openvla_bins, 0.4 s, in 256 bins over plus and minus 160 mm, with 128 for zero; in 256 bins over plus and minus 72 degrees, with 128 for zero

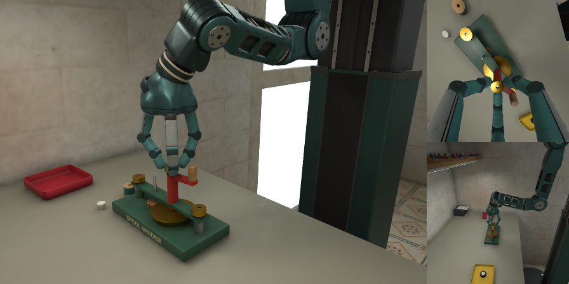R -73 37 563, 1 95 30, 94 10 -33, 25, tips 0 -21 152, 17 10 152, -18 11 152. Base. Camera 340, 0 -95 -31

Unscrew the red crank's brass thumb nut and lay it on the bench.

127 128 128 128 201 153 35 128 128 128 124 126 128 131 126 128 128 128 128
